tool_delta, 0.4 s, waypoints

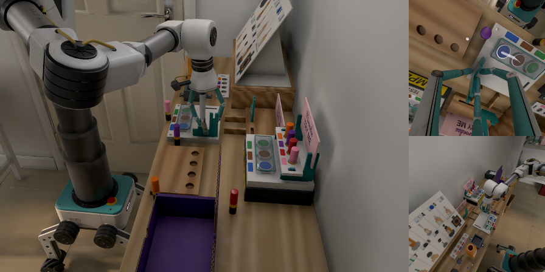R 14 598 821, 7 100 0, 13 -1 99, 18, tips 0 -18 199, 12 7 198, -11 8 199. Base. Camera 1486, 1 61 79, 100 -1 0

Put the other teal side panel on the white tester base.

R488508420500501510508t500499501i505503501m495502500 B500500500
